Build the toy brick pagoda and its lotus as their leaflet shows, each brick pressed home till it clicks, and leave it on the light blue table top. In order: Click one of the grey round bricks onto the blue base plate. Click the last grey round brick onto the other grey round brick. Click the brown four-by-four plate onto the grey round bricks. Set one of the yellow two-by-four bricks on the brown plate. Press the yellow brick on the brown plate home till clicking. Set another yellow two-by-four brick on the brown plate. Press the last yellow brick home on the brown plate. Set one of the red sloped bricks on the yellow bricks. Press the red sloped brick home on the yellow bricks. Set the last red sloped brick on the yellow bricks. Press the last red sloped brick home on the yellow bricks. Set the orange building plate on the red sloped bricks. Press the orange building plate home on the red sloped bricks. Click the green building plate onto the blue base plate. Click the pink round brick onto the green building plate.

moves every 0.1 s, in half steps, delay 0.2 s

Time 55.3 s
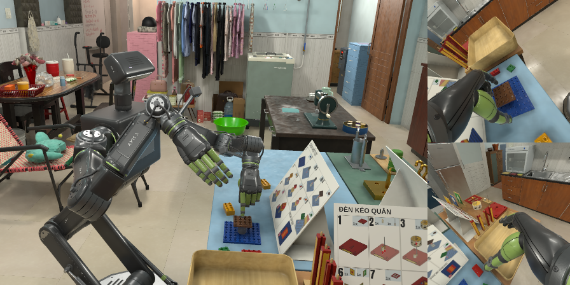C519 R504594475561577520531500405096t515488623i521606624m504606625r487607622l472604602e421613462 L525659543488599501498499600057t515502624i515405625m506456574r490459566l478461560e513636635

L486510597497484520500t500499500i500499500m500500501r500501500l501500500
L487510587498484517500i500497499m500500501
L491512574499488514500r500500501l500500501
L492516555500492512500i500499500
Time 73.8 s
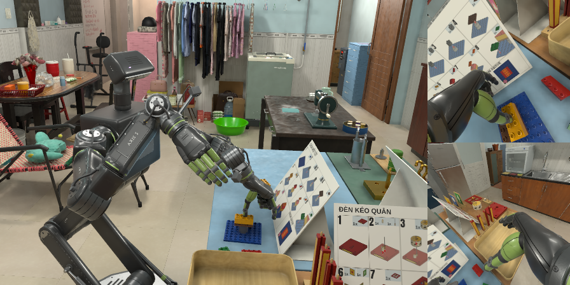C519 R504594475561577520531500405096t515488623i521606624m504606625r487607622l472604602e421613462 L541661529499600499401499512056t516503624i516406625m506457574r490460566l479461559e508631607

Lt496494501
Lt496493501
Lt495492501
hold
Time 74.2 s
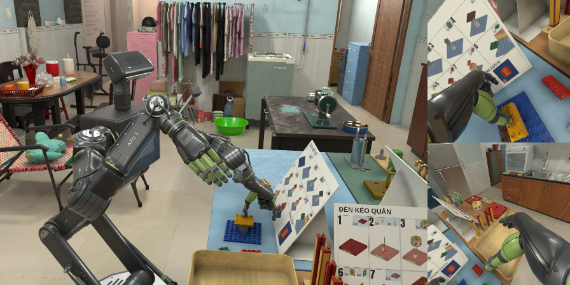C519 R504594475561577520531500405096t515488623i521606624m504606625r487607622l472604602e421613462 L541662529497600499401497512057t517503624i516406625m506457574r490460566l479461559e508631607

L498530508t495491501
L499534507
Lt494491501
Lt494490501
hold
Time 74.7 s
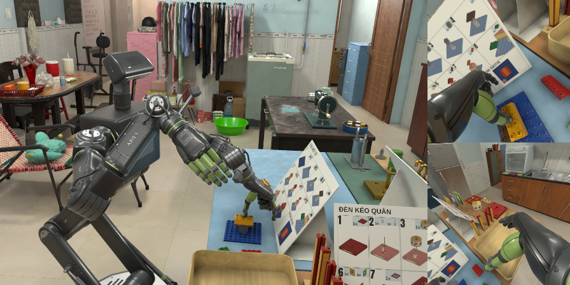C519 R503594475561577520531500405096t515488623i521606624m504606625r487607622l472604602e421613462 L541662529497600498401497512056t516503624i516406625m506457574r490460566l479461559e508631607

Lt494489501
hold
L499536507t494488501
L500540504
hold
L500540509t496487502
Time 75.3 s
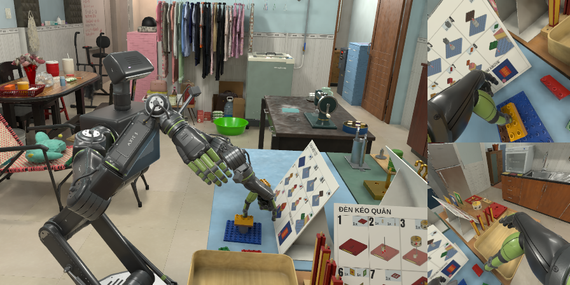C519 R503594475561577520531500405096t515488623i521606624m504606625r487607622l472604602e421613462 L541662528496600498401497512056t515502624i516406625m506457574r490460566l479461559e508631606

hold
hold
L499534510t497487501
L496526509
L492520507
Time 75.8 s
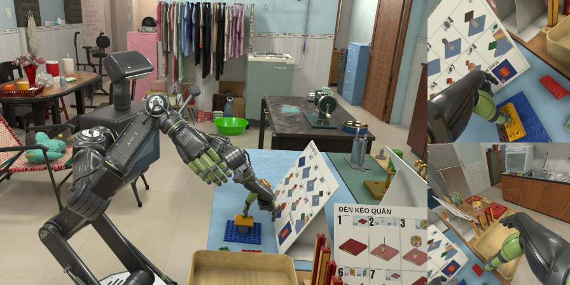C519 R503594475561577520531500405096t515488623i521606624m504606625r487607622l472604602e421613462 L540662528496600499401496512054t514500625i516406625m506457574r490460566l479461559e508631606

L489512504
L488506502t498491500
L489502501t499494500
L493496499t500497500
